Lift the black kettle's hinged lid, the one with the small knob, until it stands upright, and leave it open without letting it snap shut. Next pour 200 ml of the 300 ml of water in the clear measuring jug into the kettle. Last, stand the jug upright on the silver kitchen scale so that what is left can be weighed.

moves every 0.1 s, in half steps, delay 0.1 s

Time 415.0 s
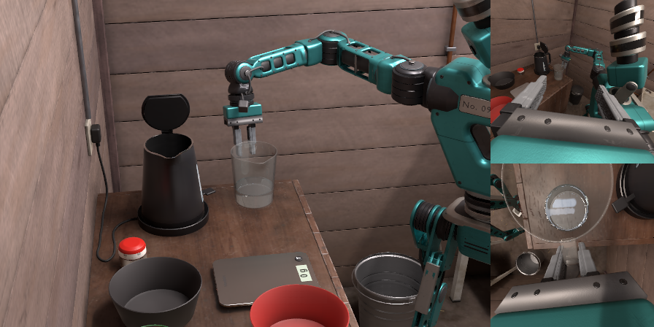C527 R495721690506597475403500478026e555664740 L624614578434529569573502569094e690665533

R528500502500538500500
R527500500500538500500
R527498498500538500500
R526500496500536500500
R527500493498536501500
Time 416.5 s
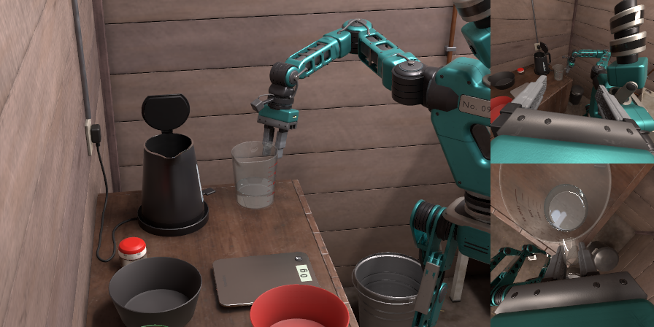C527 R512721687485597479417500556026e572658749 L624614578434528569573502569094e690665533

hold
hold
hold
hold
hold
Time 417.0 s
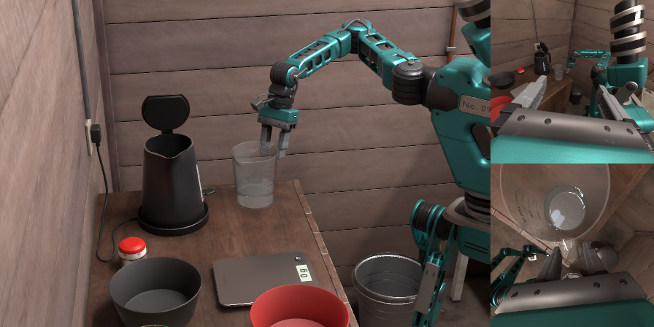C527 R512721687485597479418500557042e572658749 L624614578434528569573502569094e690665533

R501492502
R504478505
R507458510e516502505
R511436513498498501500e520500504
R509432514496492499488e518502505
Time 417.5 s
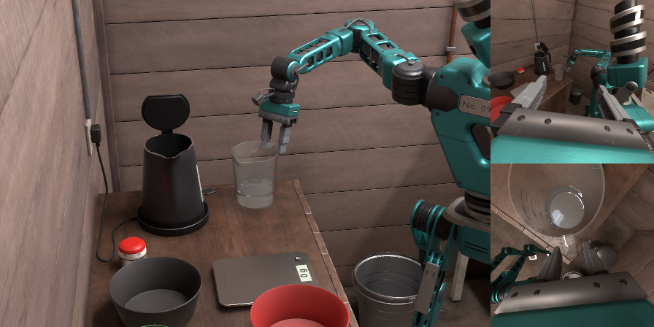C527 R512716688485597479418500557042e575658749 L624614578434528569573502569094e690665533

R504448511493480498500
R497468505489472497500
R494488502489468497500
R494498500489466497500
R494500500487466498500
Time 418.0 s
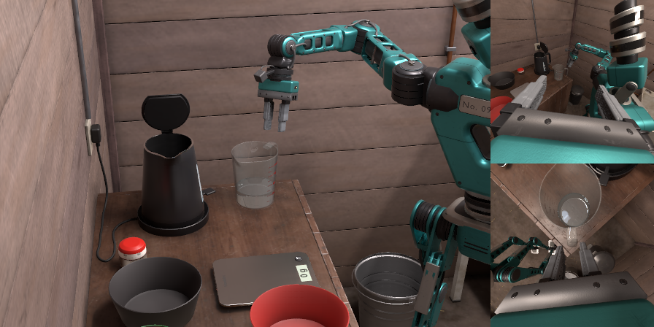C527 R513704690491595470408505540030e577660750 L624614578434528569573502569094e690665533

R494500500487466498500
R494500500487466498500
R494498500487468498500e477518493
R494498500489468497500
R494498500489466497500
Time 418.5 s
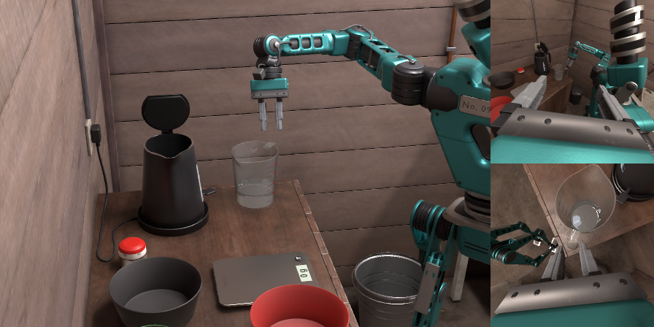C527 R511704690505590457401510508030e572664749 L624614578434528569573502569094e690665533

R496500501487466498500
R496500501487466498500
R494498502489466497500
R494498502489468497500
R494498502487468498500
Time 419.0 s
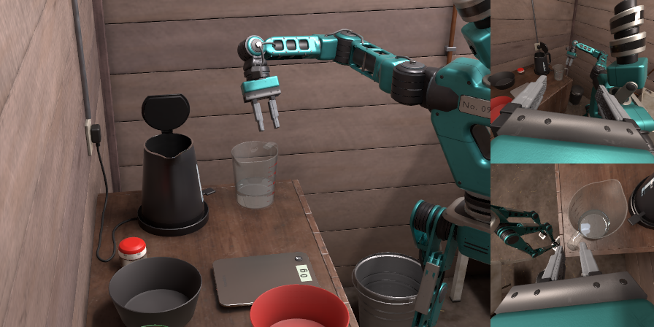C527 R510703690523584451404511475030e564666746 L624614578434528569573502569094e690665533

R495498504487466498500
R495500504489466497500
R495500504489466497500
R495498504487466500500
R495498504487468500500e469490481
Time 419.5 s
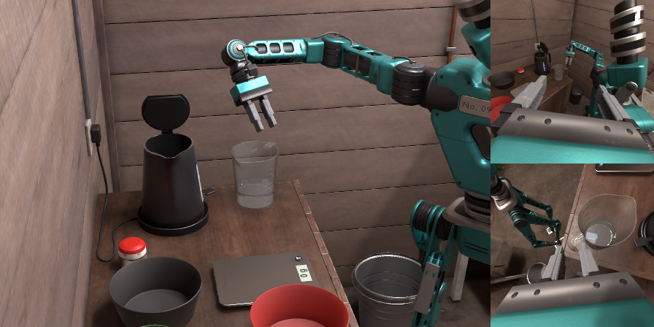C527 R508703691540578451417508444030e556667741 L624614578434528569573502569094e690665533

R495498506489468497500
R495508506488468495500
R493520504486468494500
R495538504484476490500
R499558503485488486500
